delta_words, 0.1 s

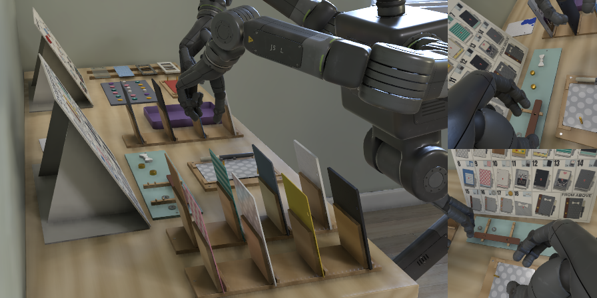R -35 316 1410, 39 73 -56, -92 32 -22, 26, tips 15 26 124, 24 67 125, 6 67 125, -10 40 66, -21 39 60. L -35 364 1248, 10 98 15, 82 0 -58, 33, tips 15 -24 125, 24 -74 126, 6 -71 126, -10 -40 66, -21 -39 60. Base. Camera 531, 0 33 94, 100 0 0

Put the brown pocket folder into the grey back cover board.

R right 12 near 64 tipaway 0 close 1t500500500i500500500m500499500r499500500l500499500 L left 13 up 17 near 66 tipaway 2 ccw 14 tipright 3 close 6t500497499i500504500m500503500r500500499l500500500 B500500500
